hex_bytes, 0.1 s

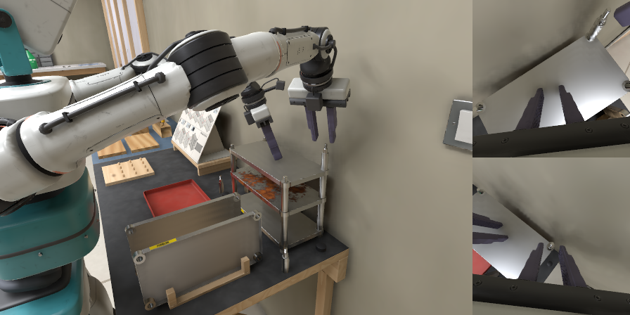R 219 245 711, 25 89 38, 86 -2 -52, 34. L 109 334 828, 35 94 2, 6 0 -100, 34. Base. Camera 582, -2 38 92, 100 5 0

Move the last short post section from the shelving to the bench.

8598028107DE82A858BC2800800800800800800BC2800800800
